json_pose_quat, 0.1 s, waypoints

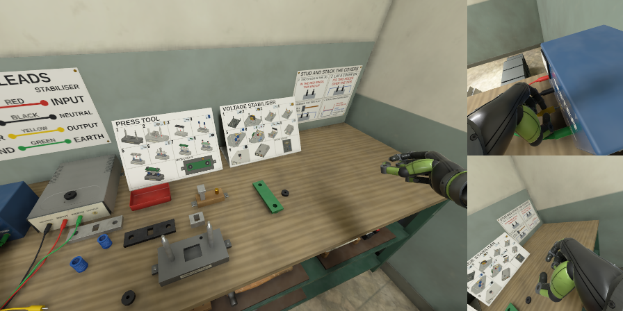R 501 -329 316, 66 57 -50, 65 -76 -1, 13, tips 17 27 106, 17 67 108, 7 43 74, -10 41 66, -22 39 60. L 322 800 23, 40 11 -91, 48 -87 11, 2, tips 19 -34 106, 19 -56 108, 7 -45 63, -10 -43 56, -22 -41 51. Base. Camera 108 9 601, 80 7 -59, 9 -100 0
{"right": {"position": [0.501, -0.329, 0.316], "rotation": [0.176, -0.812, -0.297, -0.470], "gripper": 0.013, "thumb": [0.017, 0.027, 0.106], "index": [0.017, 0.067, 0.108], "middle": [0.007, 0.043, 0.074], "ring": [-0.010, 0.041, 0.066], "little": [-0.022, 0.039, 0.060]}, "left": {"position": [0.322, 0.800, 0.023], "rotation": [0.001, 0.944, 0.253, 0.211], "gripper": 0.002, "thumb": [0.019, -0.034, 0.106], "index": [0.019, -0.056, 0.108], "middle": [0.007, -0.045, 0.063], "ring": [-0.010, -0.043, 0.056], "little": [-0.022, -0.041, 0.051]}, "base": [0.000, 0.000, 0.000]}

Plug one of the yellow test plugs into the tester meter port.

{"right": {"middle": [0.007, 0.044, 0.074], "ring": [-0.010, 0.041, 0.065], "little": [-0.022, 0.040, 0.059]}, "left": {"position": [0.329, 0.803, 0.024], "rotation": [0.001, 0.944, 0.253, 0.212], "gripper": 0.000, "thumb": [0.019, -0.039, 0.104], "index": [0.020, -0.051, 0.105], "middle": [0.007, -0.044, 0.063], "ring": [-0.010, -0.043, 0.055], "little": [-0.021, -0.040, 0.052]}, "base": [0.000, 0.001, 0.001]}
